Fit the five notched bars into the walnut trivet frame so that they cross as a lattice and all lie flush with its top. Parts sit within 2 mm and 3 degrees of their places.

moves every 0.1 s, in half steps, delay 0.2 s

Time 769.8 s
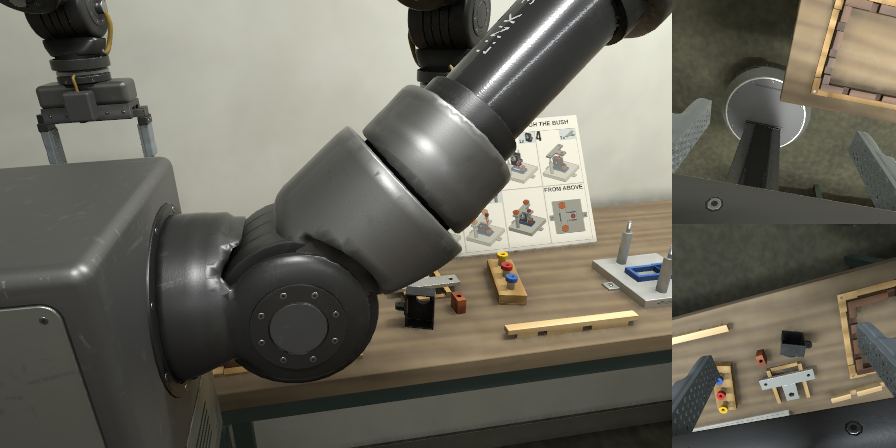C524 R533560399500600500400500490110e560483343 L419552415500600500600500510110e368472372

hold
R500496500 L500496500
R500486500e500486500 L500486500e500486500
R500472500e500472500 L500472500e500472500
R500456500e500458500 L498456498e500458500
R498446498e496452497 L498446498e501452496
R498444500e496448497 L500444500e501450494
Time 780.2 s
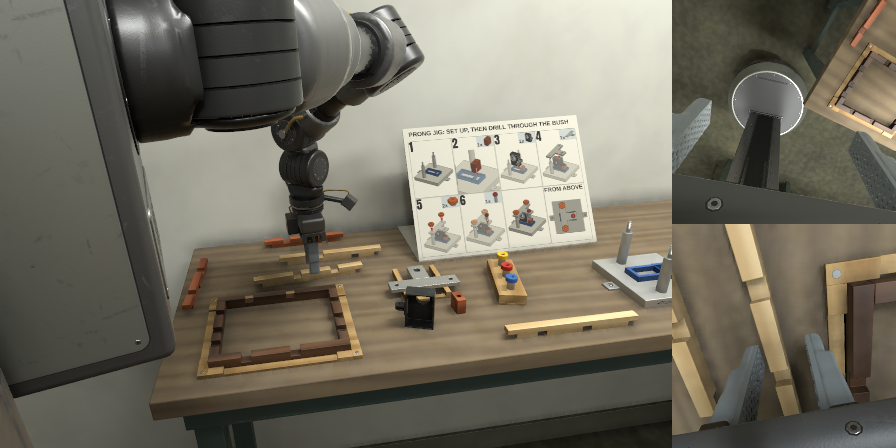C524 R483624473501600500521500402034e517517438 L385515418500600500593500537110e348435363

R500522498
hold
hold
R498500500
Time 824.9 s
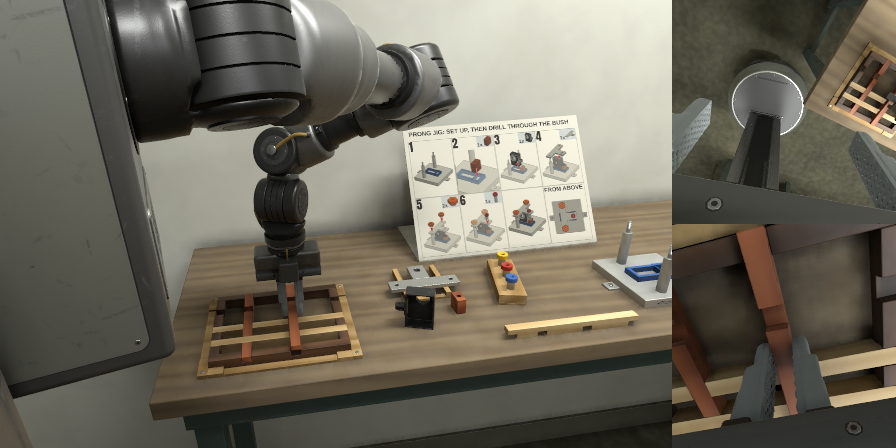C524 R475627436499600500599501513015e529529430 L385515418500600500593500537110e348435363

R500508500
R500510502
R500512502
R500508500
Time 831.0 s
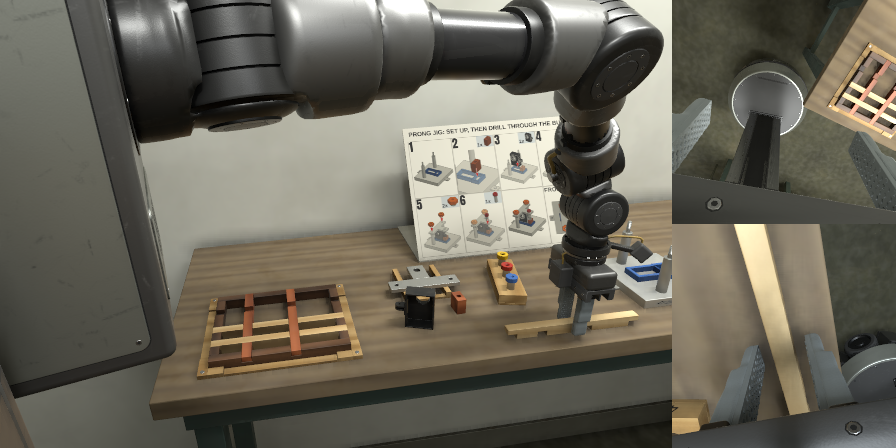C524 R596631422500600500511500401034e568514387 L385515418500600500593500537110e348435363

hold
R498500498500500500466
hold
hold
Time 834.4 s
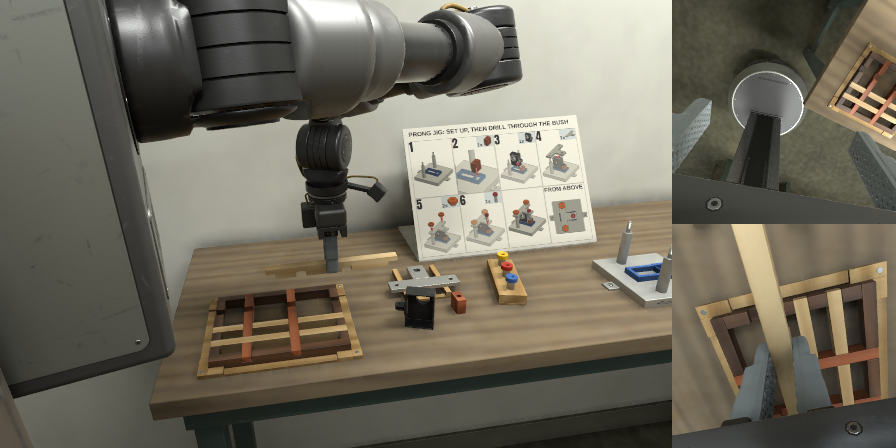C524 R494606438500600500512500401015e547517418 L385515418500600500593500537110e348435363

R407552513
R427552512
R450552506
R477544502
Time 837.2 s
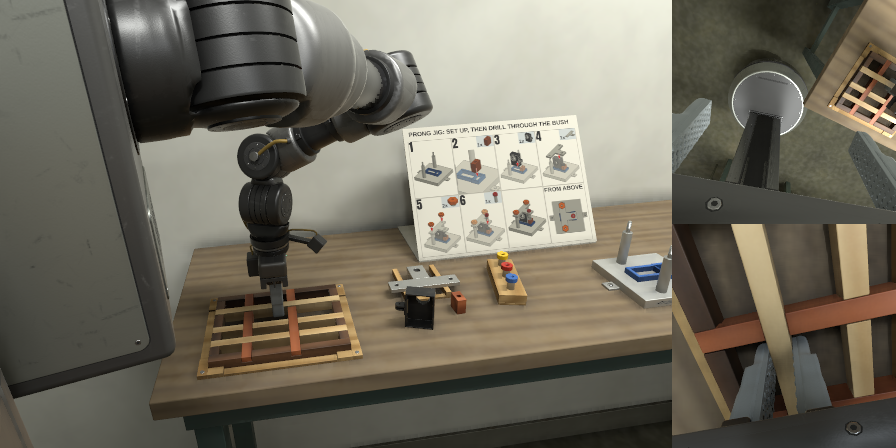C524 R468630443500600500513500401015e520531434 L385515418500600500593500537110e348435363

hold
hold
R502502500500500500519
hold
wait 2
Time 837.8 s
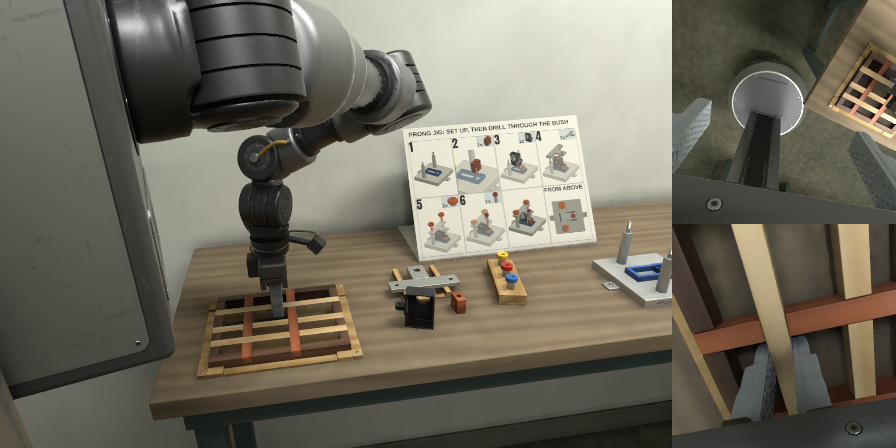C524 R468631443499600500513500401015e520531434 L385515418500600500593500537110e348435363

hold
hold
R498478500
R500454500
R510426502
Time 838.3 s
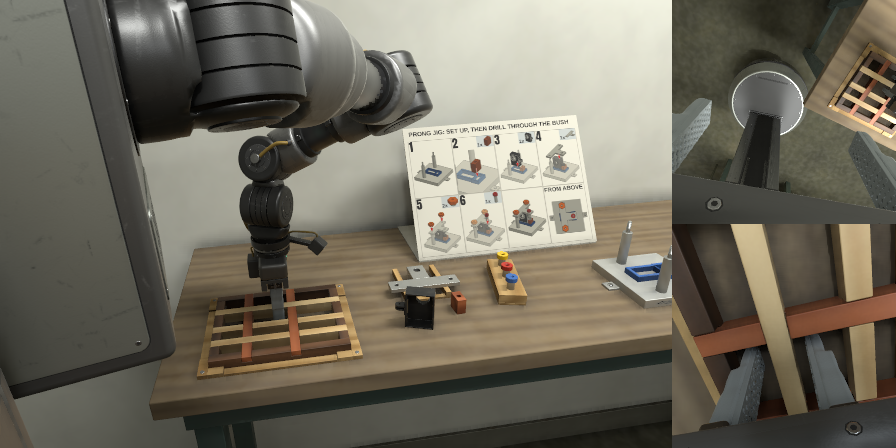C524 R468631443499600500513500401034e520531434 L385515418500600500593500537110e348435363

R522412502500500498500
R544408505e545436487
R559412508e556424479
R572418508e562426470
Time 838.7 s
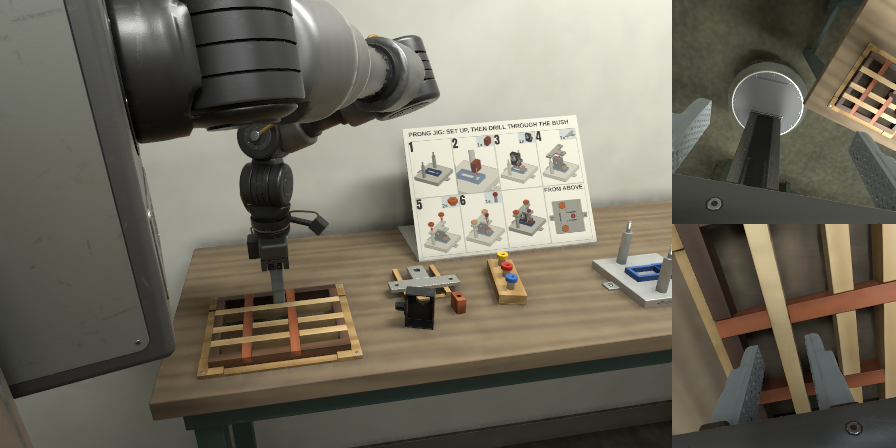C524 R470620443499600501513501401034e524525433 L385515418500600500593500537110e348435363

R573418510e563430464
R574420508e560434459 Le502500500
R569424510e552440458
R560432506e543452461
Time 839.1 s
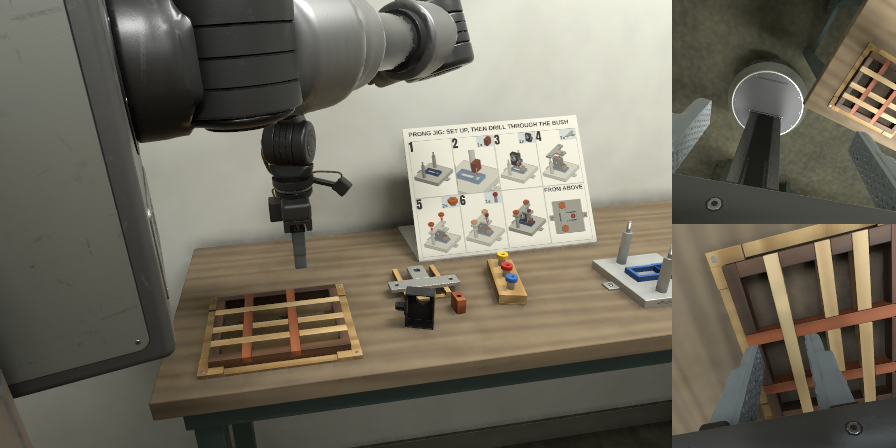C524 R482603445500600501513501401034e535511428 L385515418500600500593500537110e348435363

R552440507e534462465
R540456505e527474472
R530466505
R518482503
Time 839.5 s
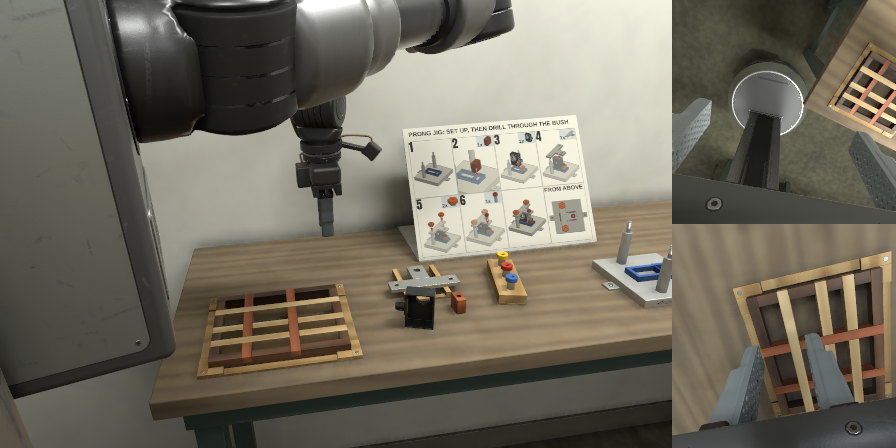C524 R494590446500600501513501401034e545501420 L385515418500600500593500537110e348435363

hold
hold
R498500500
hold
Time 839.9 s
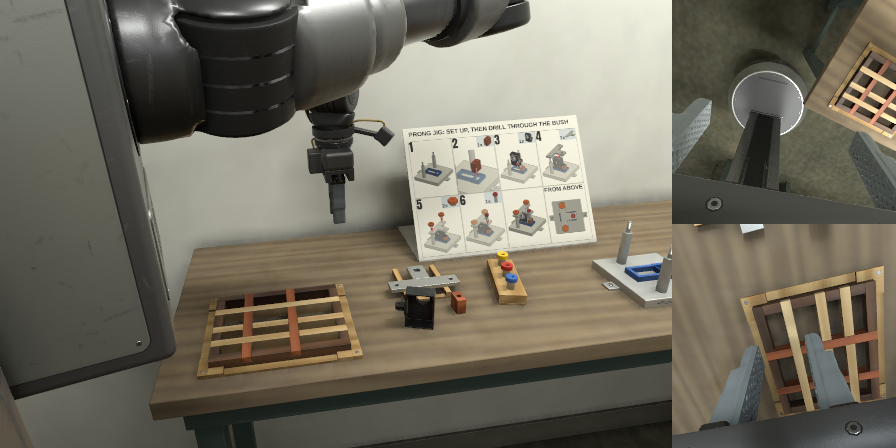C524 R498585447500600501513501401034e547499417 L385515418500600500593500537110e348435363

hold
hold
hold
hold
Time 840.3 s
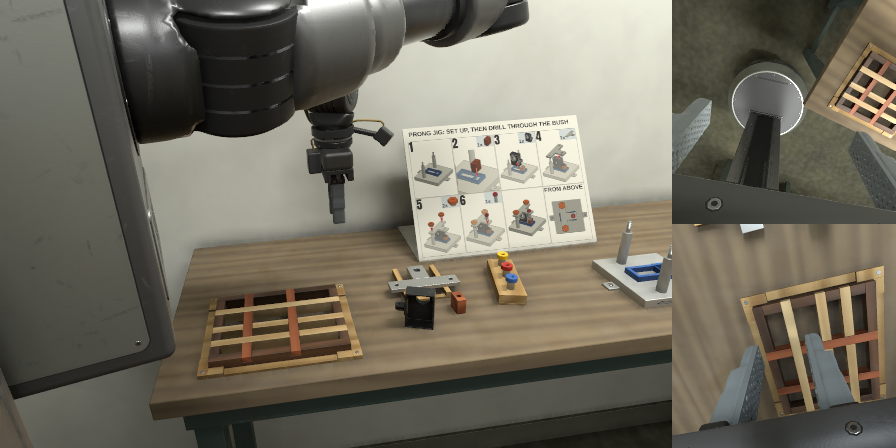C524 R498585447500600501513500401034e547499417 L385515418500600500593500537110e348435363

hold
hold
hold
hold
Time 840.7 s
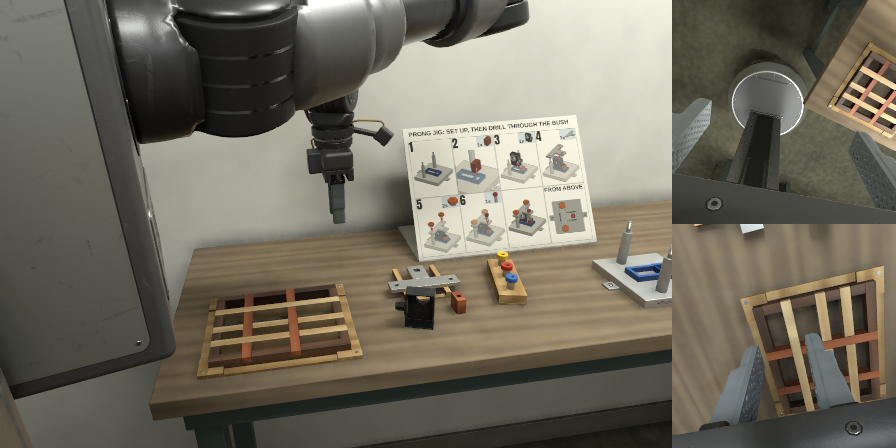C524 R498585447500600501513500401034e547499417 L385515418500600500593500537110e348435363

hold
hold
hold
hold
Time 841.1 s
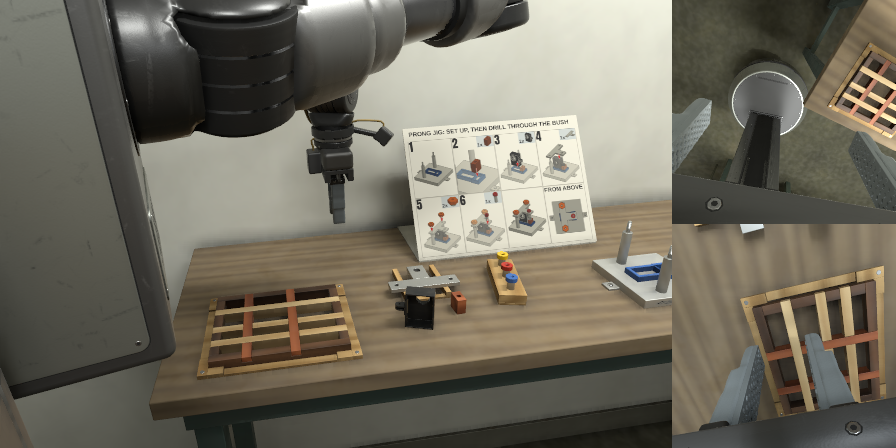C524 R498585447500600501513500401034e547499417 L385515418500600500593500537110e348435363

done
